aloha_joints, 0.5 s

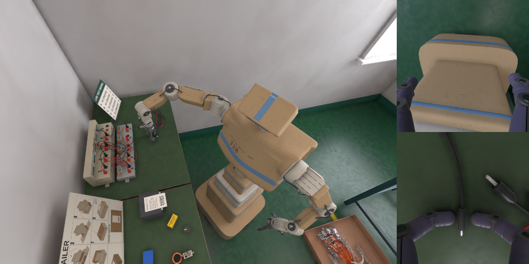R joints 101 64 -123 65 -72 17 -140, 343 -575 798, -7 5 -100, -62 -78 0, 20, tips 0 -19 129, 0 18 130. L joints -32 28 -7 84 -45 -37 -123, 26 314 502, -13 -23 -96, 99 7 -15, 126, tips 0 75 146, 0 -74 147. Torso joints 447. Base. Camera 592 222 1890, -39 -47 -80, -79 62 2
[-0.558, 0.490, -0.121, 1.474, -0.780, -0.651, -2.141, 1.00, 0.000, 0.075, 0.146, 0.000, -0.074, 0.147, 1.755, 1.119, -2.150, 1.131, -1.259, 0.300, -2.447, 0.16, 0.000, -0.019, 0.129, 0.000, 0.018, 0.130, 0.447, 0.000, 0.000, 0.000]

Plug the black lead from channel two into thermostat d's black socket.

[-0.558, 0.490, -0.121, 1.475, -0.781, -0.652, -2.140, 1.00, 0.000, 0.075, 0.146, 0.000, -0.074, 0.147, 1.743, 1.117, -2.149, 1.128, -1.247, 0.301, -2.447, 0.06, 0.000, -0.014, 0.127, 0.000, 0.009, 0.127, 0.447, 0.000, 0.000, 0.000]
